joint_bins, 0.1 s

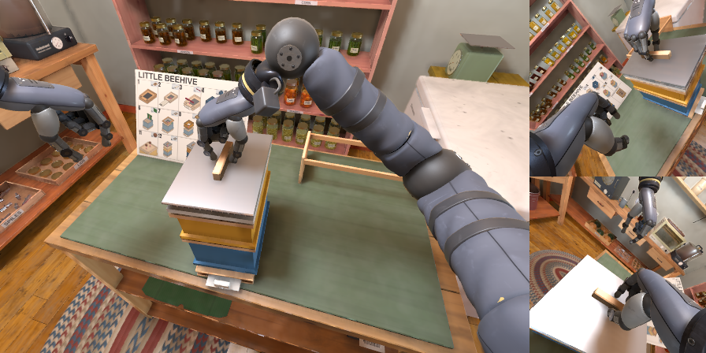R joints 73 20 -51 101 81 -85 -2, 486 30 1114, 0 6 -100, 26 96 6, 12, tips 15 27 124, 15 66 125, 7 44 67, -10 42 60, -22 40 54. L joints 85 66 -59 108 98 -79 -2, 500 259 1145, 0 0 -100, -71 71 0, 21, tips 15 -21 124, 15 -72 126, 6 -43 74, -10 -40 66, -21 -39 59. Torso joints 706. Base. Camera 130 -9 1419, 69 -8 -72, -12 -99 0

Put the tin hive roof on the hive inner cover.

131 128 130 127 131 125 129 82 128 121 128 128 135 128 128 128 129 128 127 130 128 128 130 128 128 128 128 128 128 128 56 128 128 128 128 128 128 128 128 128 128 128 128 128 128 128 128 128 128 128
